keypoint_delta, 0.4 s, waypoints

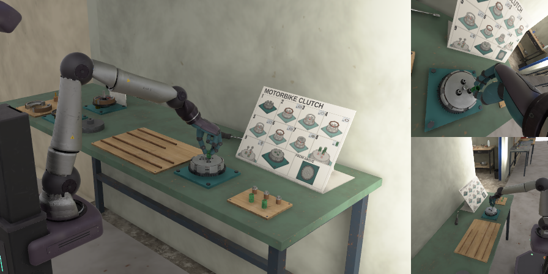R 13 689 1670, 0 100 0, 98 0 18, 9, tips 15 35 124, 24 59 126, 7 57 126, -10 43 56, -22 42 51. Base. Camera 787, 0 36 93, 100 0 0

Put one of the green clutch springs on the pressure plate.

R498505504507499502491499498t501508497i499496499m500497499r500500500l500500500 B500500500
